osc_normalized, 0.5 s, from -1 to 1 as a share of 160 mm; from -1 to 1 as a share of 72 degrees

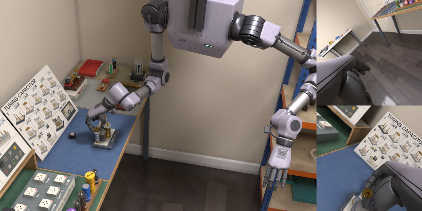R 372 -345 103, 0 1 -100, 39 -92 -1, 19, tips 15 30 124, 22 64 125, 5 63 124, -12 43 56, -28 39 51. L 328 450 127, 0 0 -100, -100 0 0, 96, tips 15 12 123, 26 -105 124, 5 -106 125, -16 -106 122, -40 -102 103. Base. Camera 1492 469 1158, -76 -34 -56, -43 90 4

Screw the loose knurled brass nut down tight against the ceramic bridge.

[0.000, 0.001, 0.002, -0.006, 0.000, -0.442, 0.58, -0.002, -0.076, 0.023, 0.002, 0.037, 0.007, 0.000, 0.029, 0.008, -0.001, -0.006, 0.002, 0.000, 0.000, 0.000, 0.000, 0.000, 0.000, 0.000, 0.000, 0.000, -1.00, 0.000, 0.000, 0.000, 0.000, 0.000, 0.000, 0.000, 0.000, 0.000, 0.000, 0.000, 0.000, 0.000, 0.000, 0.000, 0.000, 0.000, 0.000]
